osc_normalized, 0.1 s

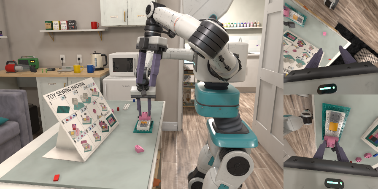R 405 -42 898, 1 -39 -92, 100 3 0, 41. L 353 313 1141, 14 13 -98, -68 73 0, 73. Base. Camera 244 1165 1303, 14 -96 -24, -99 -14 -2

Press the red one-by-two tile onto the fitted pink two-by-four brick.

[0.000, 0.000, 0.057, 0.000, 0.000, 0.000, 0.36, 0.035, 0.026, -0.034, -0.018, 0.017, 0.104, 0.24, 0.000, 0.000, 0.000]
